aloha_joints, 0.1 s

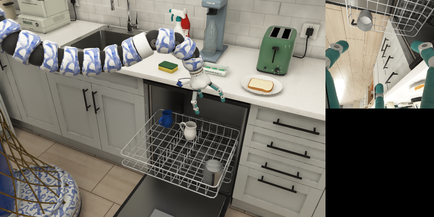R joints 34 19 -15 14 -20 -32 -43, 938 -427 428, 32 -12 -94, 85 46 23, 125, tips 0 -70 147, 61 35 146, -61 35 146. Torso joints 639. Camera 414 -1365 1106, 27 79 -56, 95 -32 0
[0.586, 0.329, -0.262, 0.246, -0.341, -0.554, -0.748, 0.88, 0.000, -0.070, 0.147, 0.061, 0.035, 0.146, -0.061, 0.035, 0.146, 0.639]

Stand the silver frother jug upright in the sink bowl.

[0.631, 0.334, -0.231, 0.223, -0.277, -0.505, -0.721, 0.88, 0.000, -0.071, 0.146, 0.062, 0.035, 0.147, -0.062, 0.035, 0.147, 0.639]
